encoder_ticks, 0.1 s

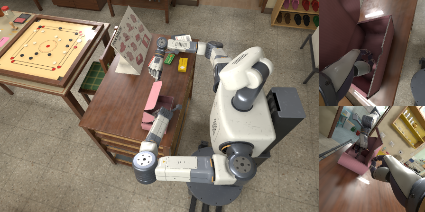R joints -5 65 11 91 125 -83 -80, 422 -400 932, 10 40 -91, 23 88 41, 0, tips 32 78 94, 27 108 122, 5 40 64, -10 38 58, -22 37 54. L joints 87 3 -112 105 57 -53 60, 382 -137 843, -11 13 -99, -56 81 17, 0, tips 33 -78 95, 28 -108 122, 5 -40 64, -10 -37 59, -22 -38 54. Torso joints 690. Base. Camera 292 452 1965, 9 -53 -84, -100 -6 -7
1990,2782,2171,3080,3470,1100,1132,0,32,78,94,27,108,122,5,40,64,-10,38,58,-22,37,54,3039,2085,777,3239,2693,1446,2736,0,33,-78,95,28,-108,122,5,-40,64,-10,-37,59,-22,-38,54,690,0,0,2048

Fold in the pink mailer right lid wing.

1821,2742,2308,3211,3430,1205,1207,0,32,78,94,29,110,121,5,40,64,-10,38,59,-22,37,55,3037,2072,769,3219,2724,1439,2715,0,33,-78,96,28,-106,123,5,-40,64,-9,-37,59,-22,-38,54,690,0,0,2048
